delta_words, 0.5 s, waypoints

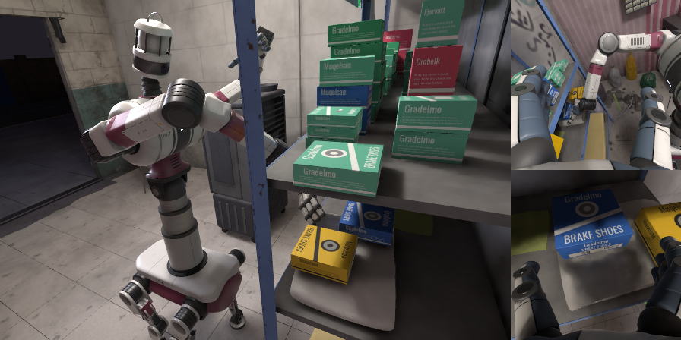R 190 419 670, 62 56 -55, -63 -7 -77, 126, tips 0 -89 136, 23 88 138, 0 88 138, -23 88 138. L -27 -6 1038, -28 25 -93, -83 42 37, 126, tips 0 76 145, 23 -74 147, 0 -74 147, -23 -74 147. Camera 523, -3 39 92, 100 8 0

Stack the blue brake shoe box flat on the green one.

R right 54 down 10 near 37 tipnear 3 cw 3 tipleft 2t500500500i500500499m500500499r500500499 L right 0
